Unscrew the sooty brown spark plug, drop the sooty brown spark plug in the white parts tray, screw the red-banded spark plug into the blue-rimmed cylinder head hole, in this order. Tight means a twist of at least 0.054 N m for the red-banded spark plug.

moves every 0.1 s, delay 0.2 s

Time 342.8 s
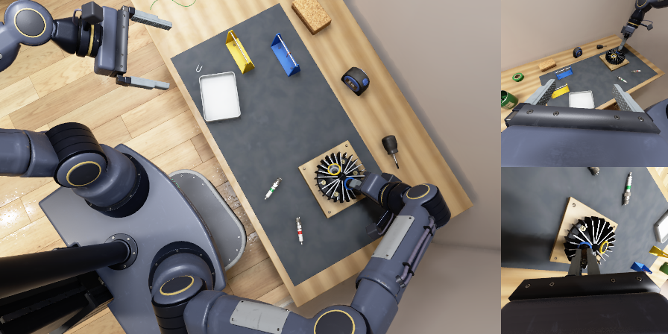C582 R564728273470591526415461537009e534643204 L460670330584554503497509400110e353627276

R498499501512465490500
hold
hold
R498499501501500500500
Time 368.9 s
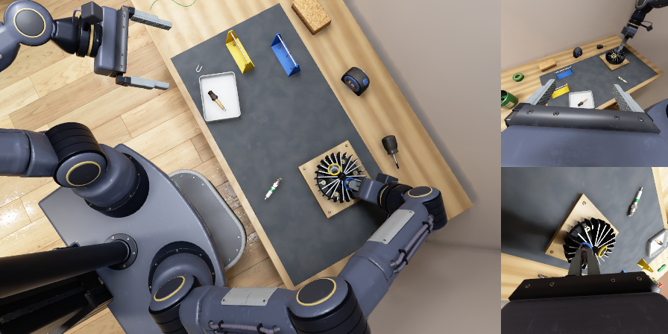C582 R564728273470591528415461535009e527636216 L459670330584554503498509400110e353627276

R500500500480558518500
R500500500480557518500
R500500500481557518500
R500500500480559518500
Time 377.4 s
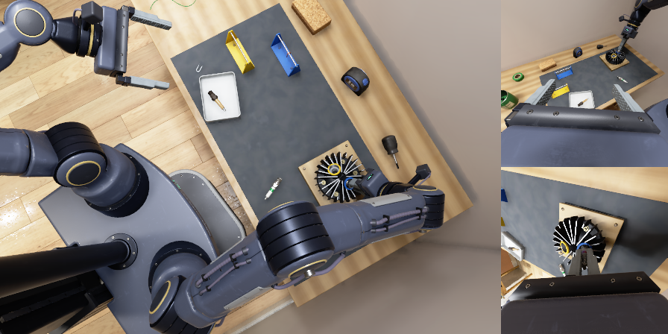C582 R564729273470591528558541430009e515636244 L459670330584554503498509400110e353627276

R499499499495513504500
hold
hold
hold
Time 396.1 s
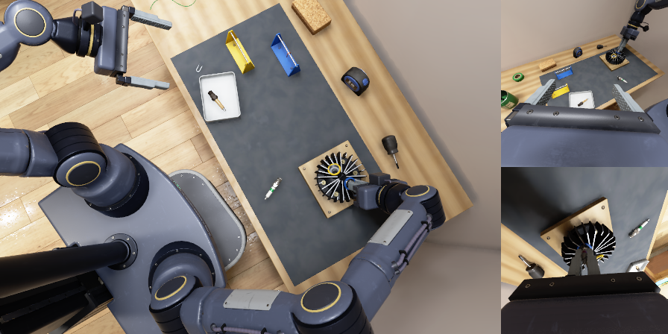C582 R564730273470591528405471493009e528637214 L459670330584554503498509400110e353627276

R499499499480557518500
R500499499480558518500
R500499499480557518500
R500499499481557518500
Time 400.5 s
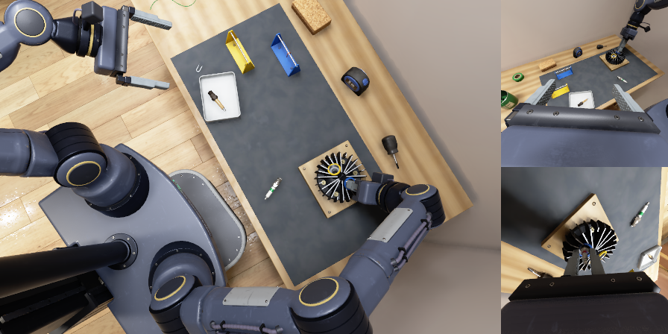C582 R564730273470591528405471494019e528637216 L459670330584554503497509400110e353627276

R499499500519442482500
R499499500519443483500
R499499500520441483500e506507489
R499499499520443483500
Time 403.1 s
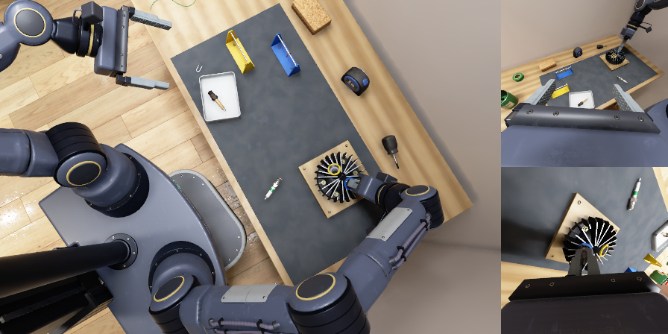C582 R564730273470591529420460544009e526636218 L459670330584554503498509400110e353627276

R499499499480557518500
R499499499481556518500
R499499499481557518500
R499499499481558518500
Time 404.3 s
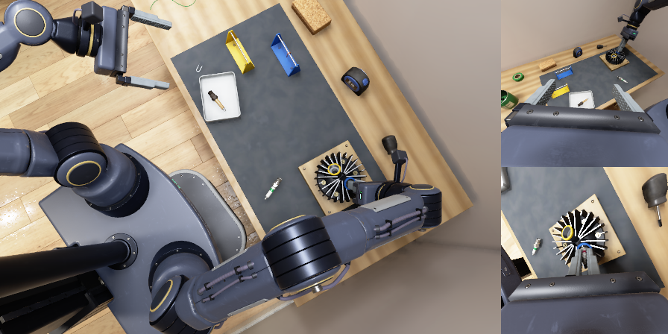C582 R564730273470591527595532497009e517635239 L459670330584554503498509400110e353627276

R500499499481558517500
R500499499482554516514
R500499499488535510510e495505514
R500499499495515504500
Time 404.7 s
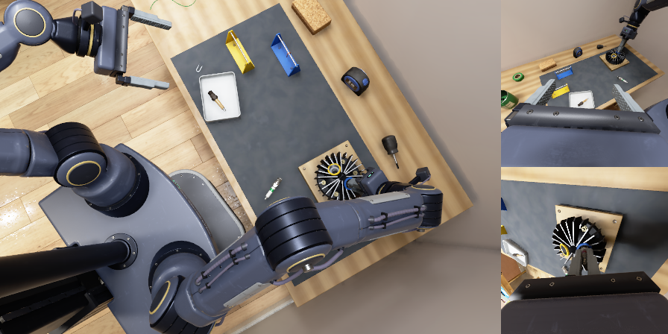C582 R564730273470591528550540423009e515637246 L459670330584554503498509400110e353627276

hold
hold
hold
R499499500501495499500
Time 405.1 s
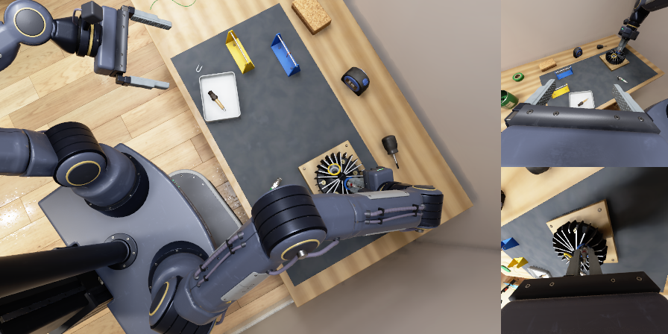C582 R564730273470591528518534408020e513638249 L459670330584554503498509400110e353627276

R499500500507477493500
R499500499514456487500
R499499498519445483500
R499499499519443483500
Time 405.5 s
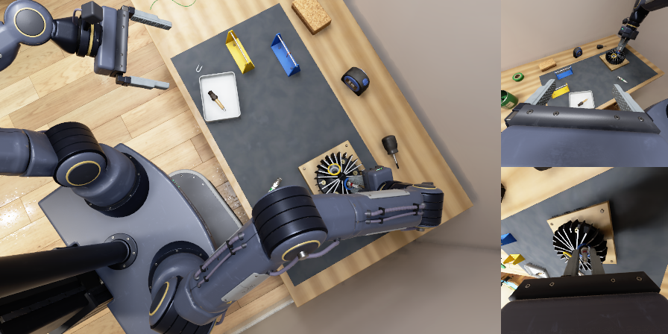C582 R564730274470591527531537412019e514638249 L459670330584554503498509400110e353627276

R500499499519442483500
R500499500519442483500
R500499499520441482500
R499499499520441482500e506498485
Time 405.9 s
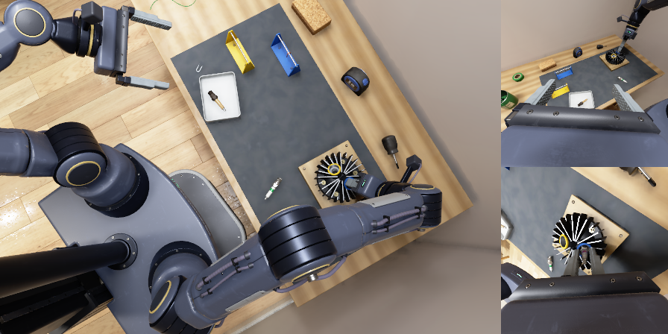C582 R564730273470591527589537473019e517636241 L459670330584554503497509400110e353627276

R499499499519442483500
R499499500519442483500
R500499499519442483500
R499500499519442483500
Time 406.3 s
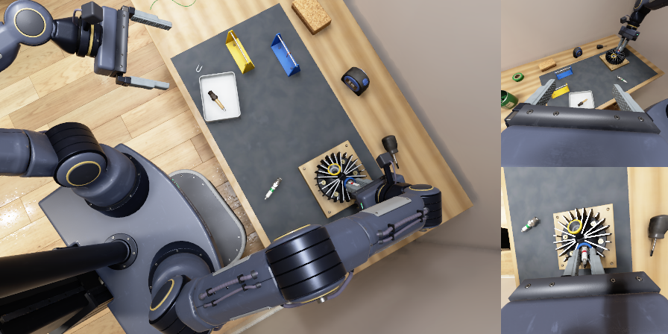C582 R564730273470591527582510557019e519634235 L459670330584554503497509400110e353627276

R499499500519443483500
R499499500519443483500
R499499499519443483500
R500500499520441483500
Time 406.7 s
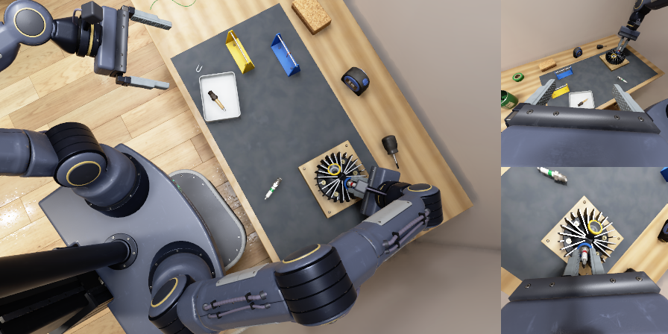C582 R564730273470591527512475596019e522634227 L459670330584554503497509400110e353627276

R500500499519442483500
R500499500519442482500
R499499500519443483500
R498499499519442483500e506504488
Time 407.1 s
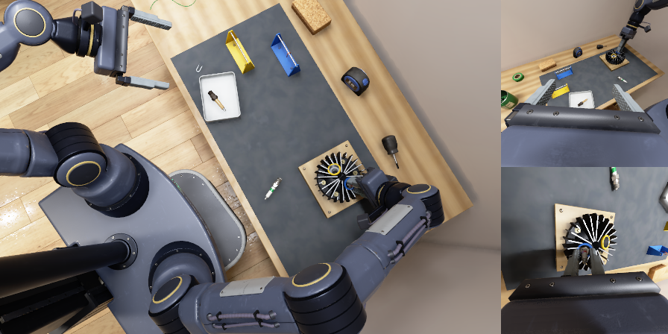C582 R564730273470591527434459563019e526636221 L459670330584554503497509400110e353627276

R499499499519442483500
R499499500520442483500
R499499499520442483500
R499499499520442482500
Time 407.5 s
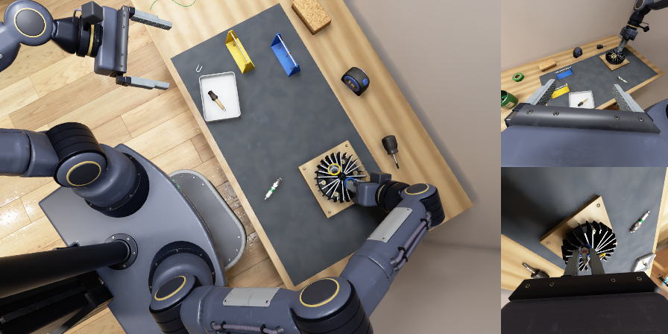C582 R564730273470591527405474483019e528637215 L459670330584554503497509400110e353627276

R499499499519443482500
R499499500519443483500
R499500500519441483500
R499500500518445484481
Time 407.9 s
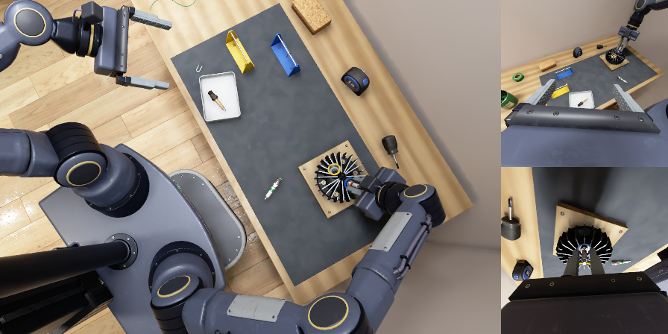C582 R564730273470591528447508416019e531640209 L459670330584554503497509400110e353627276

R499499499512464489500
hold
R499499499501498499500
hold
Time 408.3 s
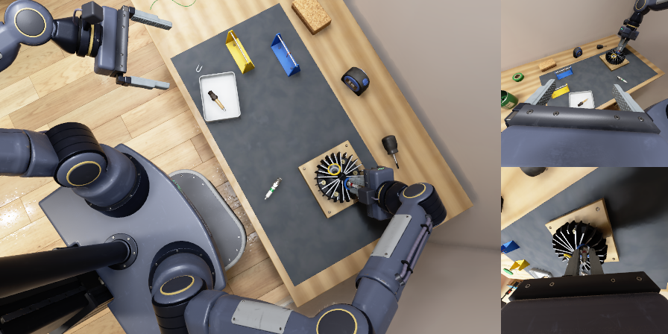C582 R564730273470591527518533407010e534644205 L460670330584554503497509400110e353627276

hold
R499499499493523507500
R499499499485546513500
R499499499480558517500e491488516
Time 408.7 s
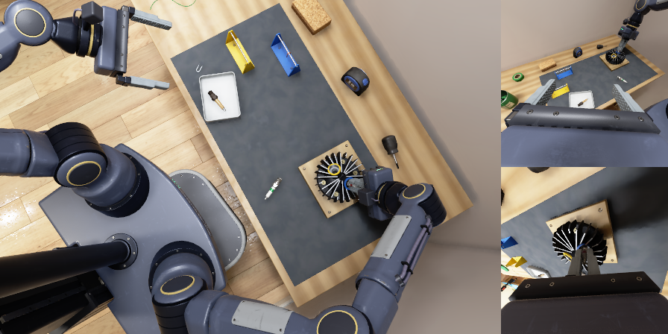C582 R564730273470591527518534408009e534644204 L459670330584554503497509400110e353627276

R499499499480558517500
R499499499480558517500
R500499499480557517500
R500499499480557517500
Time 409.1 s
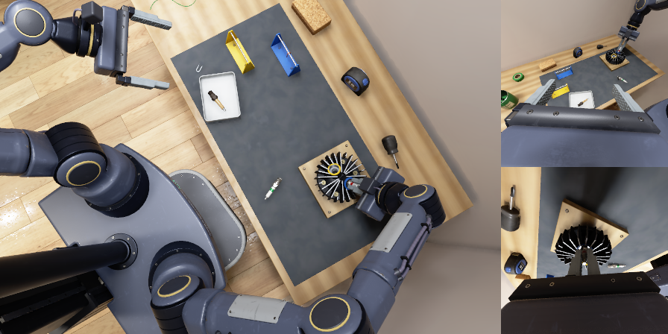C582 R564730273470591528440505420009e532640209 L459670330584554503498509400110e353627276

R499499499480558517500
R500499499479558518500
R500499499479558518500
R500499499480557517500
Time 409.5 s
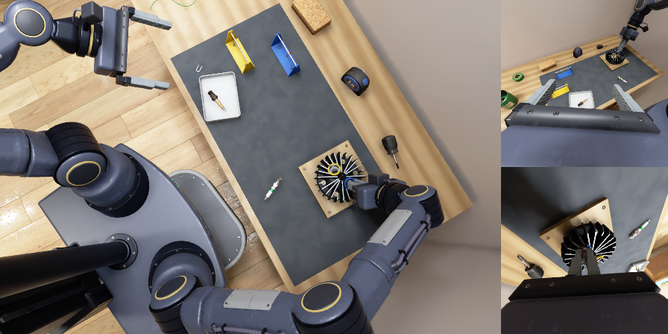C582 R564730273470591529405471492009e529637214 L459670330584554503498509400110e353627276

R500499499480557517500
R500499499480558518500
R500499499481557518500e492498519
R500499499480558518500
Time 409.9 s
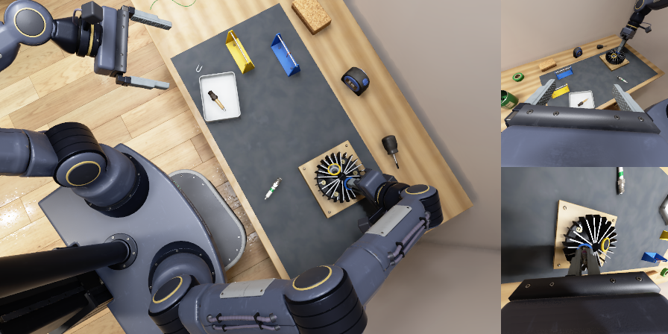C582 R564730273470591528441459570009e526635220 L459670330584554503498509400110e353627276

R500499499481557518500
R500499499481556518500
R500499499481557518500
R500499499481558518500
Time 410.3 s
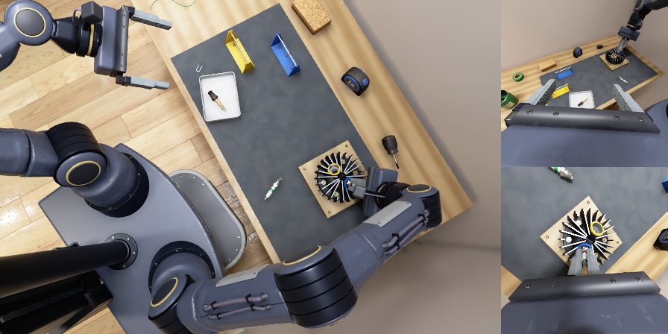C582 R564730273470591528513475596009e522634228 L459670330584554503498509400110e353627276

R500499499481557517500
R500499499480558518500
R500499499481557517500
R500499499481557517500
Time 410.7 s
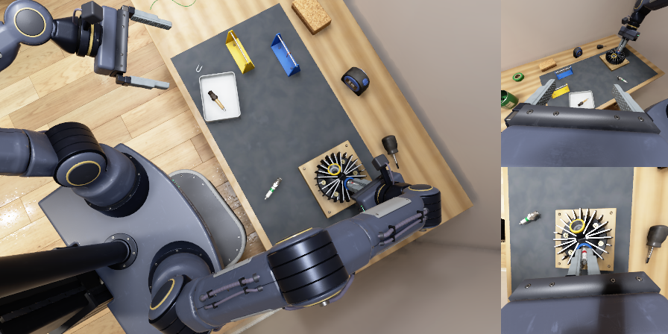C582 R564730273470591528587514548009e520634234 L459670330584554503498509400110e353627276

R500499499481557517500e492505520
R500499499480558517500
R500499499480558517500
R500499499480558517500
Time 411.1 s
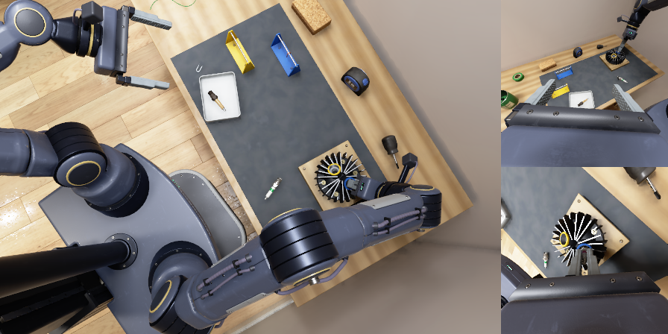C582 R564730273470591528585539465009e517636241 L459670330584554503498509400110e353627276

R500499499482553516514
R500499499488534510510
R500499499495514504500
R499499499
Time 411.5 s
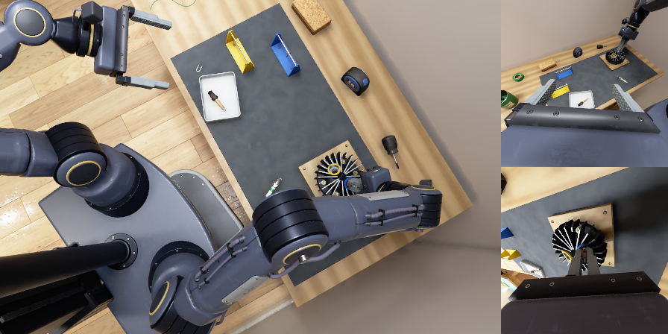C582 R564730273470591528525536410009e514638248 L459670330584554503498509400110e353627276

hold
hold
R499500499501496499500
R499500499507477493500
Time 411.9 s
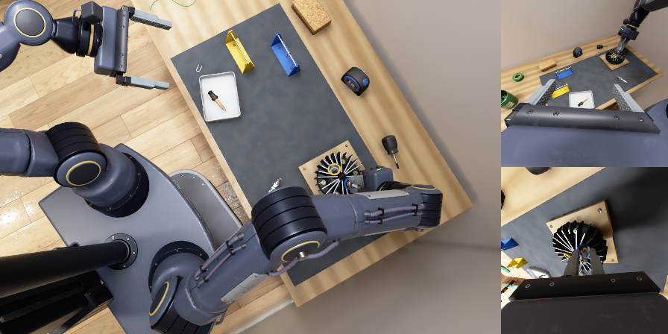C582 R564730273470591528519534408019e513638249 L459670330584554503498509400110e353627276

R499499499514456487500
R499499499518445484500e506495486
R500499500520442483500
R500500499519442483500
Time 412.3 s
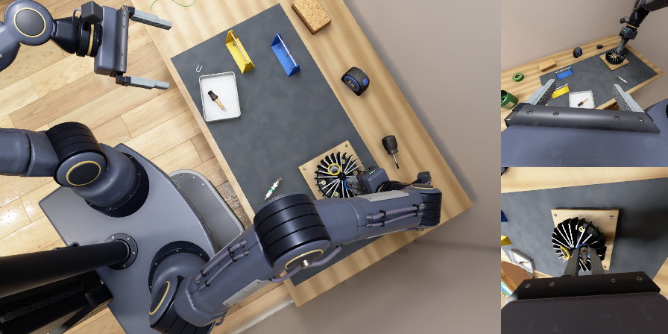C582 R563730273470591527557540428019e514637246 L459670330584554503497509400110e353627276

R500499499519443483500
R499499499519442483500
R499499499519442483500
R499499500519443483500
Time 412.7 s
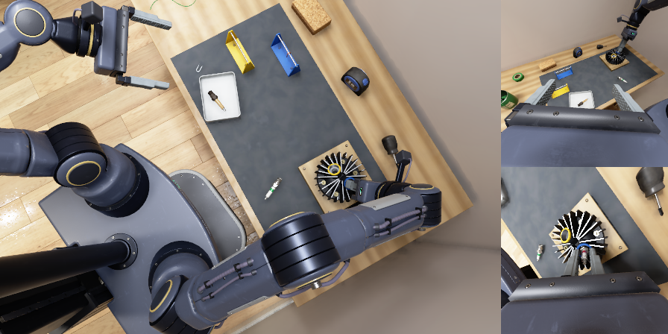C582 R564730273470591527595530506019e517635240 L459670330584554503497509400110e353627276

R500499500519444483500e507499486
R500499499520442483500
R499499499519443483500
R499499499519443483500
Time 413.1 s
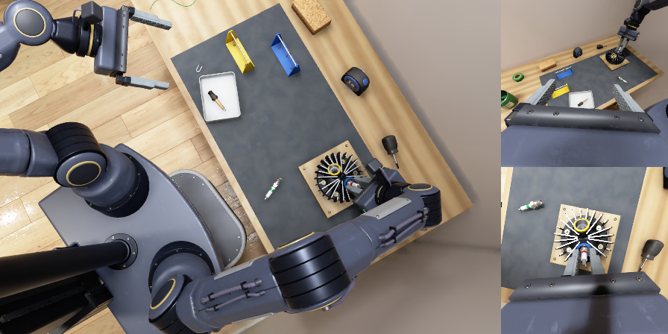C582 R564730273470591527562497578019e520634233 L459670330584554503497509400110e353627276

R499500499519442483500
R500500499519442483500
R500499500518447484481
R499499500512466489500
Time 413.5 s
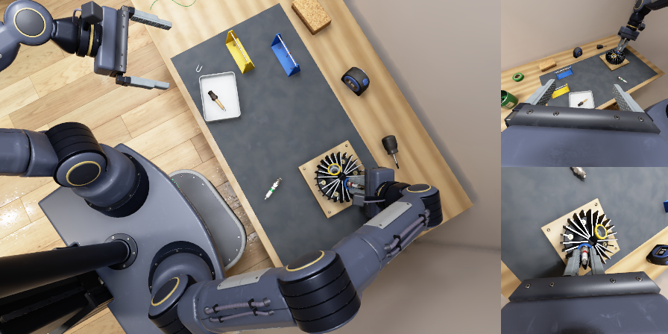C582 R564730273470591527483466593019e523635226 L459670330584554503497509400110e353627276

R499499500505486496500
hold
hold
hold
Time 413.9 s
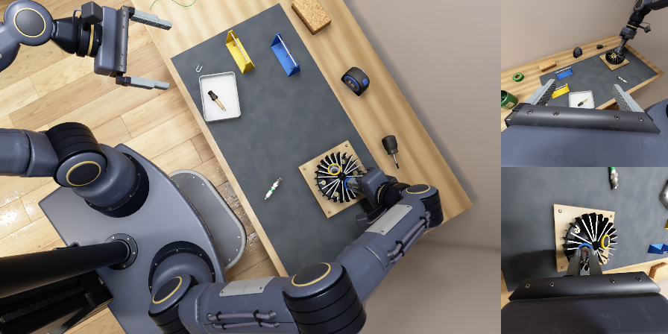C582 R564730273470591528444459572010e525635222 L459670330584554503497509400110e353627276

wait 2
R499500499493520506500
R499500499486540512500
R499500499483551515500e492497517
R499500499483550515500
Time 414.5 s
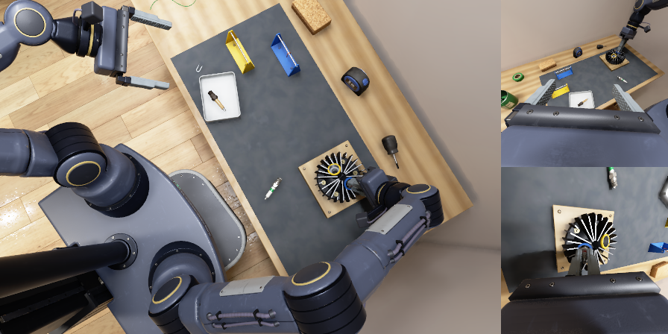C582 R564730273470591528452460578009e525635222 L459670330584554503498509400110e353627276

R499499499483550515500
R499499499483551515500
R499499499482552515500
R499499500482552515500
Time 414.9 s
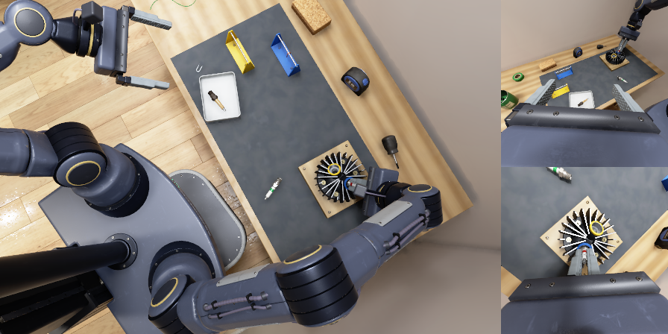C582 R564730273470591528524479595009e522634229 L459670330584554503498509400110e353627276

R499499500483550515500
R499499500483550515500
R499499500483550515500
R499499500482551515500
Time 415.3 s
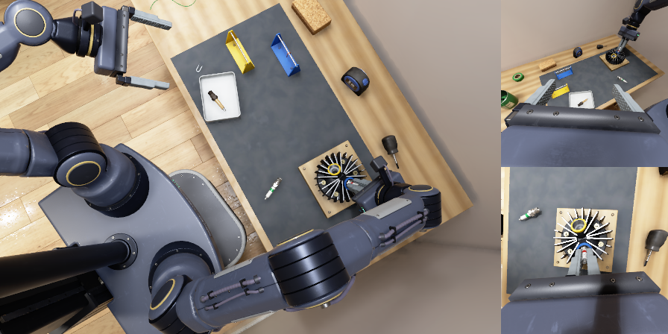C582 R564730273470591528583511554009e520634234 L459670330584554503498509400110e353627276

R499499500483550515500e492505519
R499499500483550515500
R500499500484547514500
R500499500486542513500
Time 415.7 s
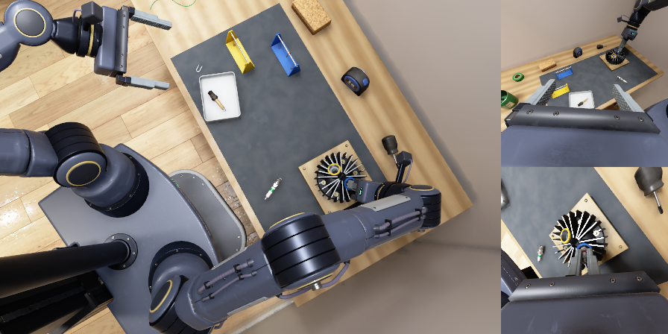C582 R564730273470591528592536483009e517635241 L459670330584554503498509400110e353627276

R499499499488536511500
R499499499489532510500
R499499499491528508500
R499499499493523506500
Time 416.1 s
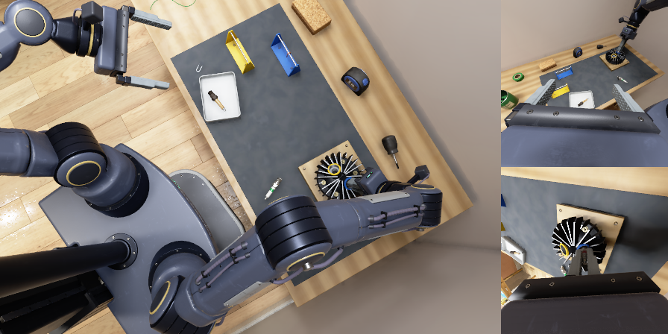C582 R564730274470591527557540429009e515637246 L459670330584554503498509400110e353627276

R499499499494517505500
R499499499496511504500
R499499500497507502500
R499499500499505501500
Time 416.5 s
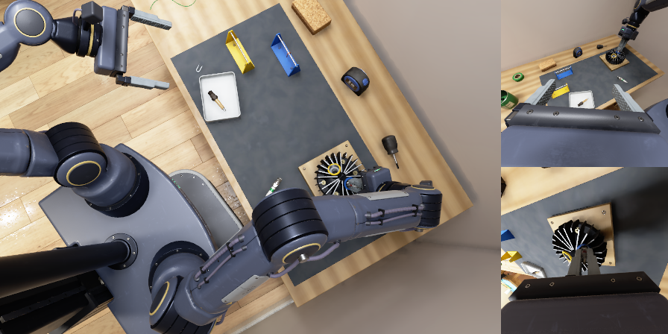C582 R564730273470591528529536411009e514638249 L459670330584554503498509400110e353627276

hold
hold
R499499499500500500521
hold
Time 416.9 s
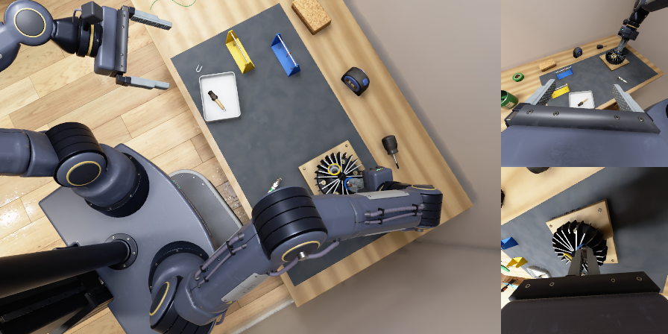C582 R564730273470591528519534408009e513639249 L459670330584554503497509400110e353627276

hold
hold
hold
hold
hold
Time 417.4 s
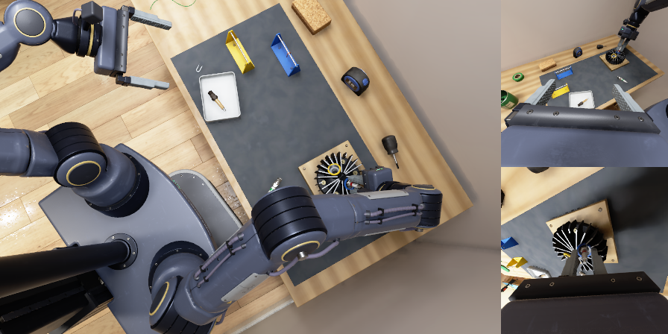C582 R563730273470591528519534408030e513638249 L459670330584554503498509400110e353627276

hold
R503491497500500500517
R506480493500500500540
R508466487500500500540
R505460483500500500540
R498464480500500500540e489483488
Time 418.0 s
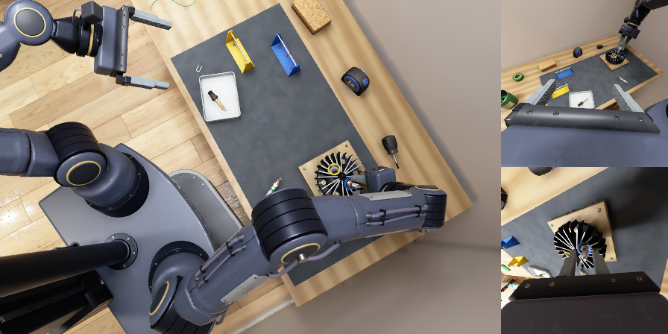C582 R565727272470591528519534408030e513637248 L459670330584554503498509400110e353627276

R489474479500500500540
R486485484500500500540
R489492489500500500534
R494497494
